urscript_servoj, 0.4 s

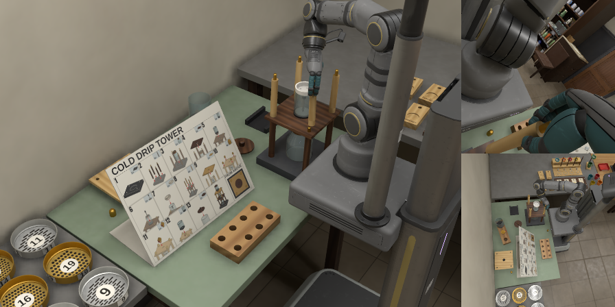R joints 22 -11 -5 123 22 102 -147, 245 -33 334, -3 5 -100, -48 88 6, 14, tips 13 26 104, 18 52 104, 4 53 105. Torso joints 574. Base. Camera -425 1202 1237, 48 -61 -63, -79 -61 -1
servoj([0.3910, -0.1979, -0.0786, 2.1472, 0.3753, 1.7820, -2.5657])
rq_move(211)
set_thumb([0.013, 0.026, 0.104])
set_index([0.018, 0.052, 0.104])
set_middle([0.004, 0.053, 0.105])
set_torso([0.574])
set_base([0.000, 0.000, 0.0000])

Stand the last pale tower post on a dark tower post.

servoj([0.3955, -0.2107, -0.0902, 2.1708, 0.3822, 1.7603, -2.5999])
rq_move(254)
set_thumb([0.014, 0.034, 0.102])
set_index([0.018, 0.048, 0.103])
set_middle([0.004, 0.052, 0.104])
